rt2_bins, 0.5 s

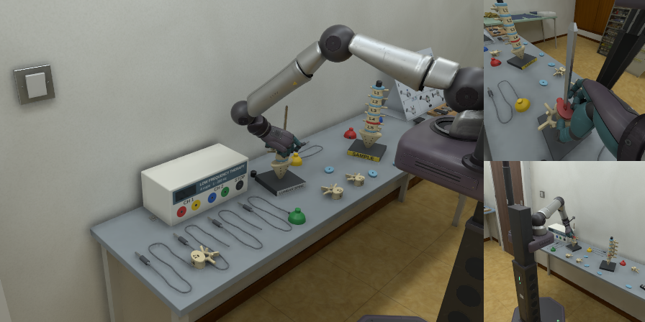R 582 57 131, 27 -48 -83, -87 -49 0, 31, tips 16 15 107, 16 79 108, 6 43 73, -10 41 64, -21 39 58. Base. Camera -314 1163 817, 62 -63 -46, -70 -72 4

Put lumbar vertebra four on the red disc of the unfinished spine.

0 108 162 151 128 128 128 173 128 128 128 128 128 128 128 128 129 128 127 129 128 128 128 128 128 128
